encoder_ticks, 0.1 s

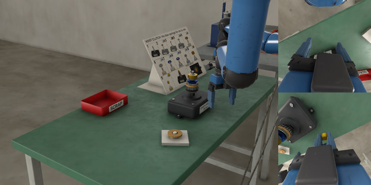R joints -8 16 84 0 -100 7, 527 -154 145, 0 0 -100, 1 -100 0, 21. L joints -37 4 90 0 -94 -155, 383 -13 91, 0 0 -100, 20 98 0, 85. Torso joints 845. Base. Camera -533 915 650, 80 -47 -37, -51 -86 -1
1961,2225,3007,2051,910,2131,21,1626,2090,3075,2048,979,288,85,845,0,0,2048

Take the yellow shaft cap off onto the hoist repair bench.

2008,2205,2959,2048,981,2083,0,1660,2136,3104,2048,905,254,80,845,0,0,2048
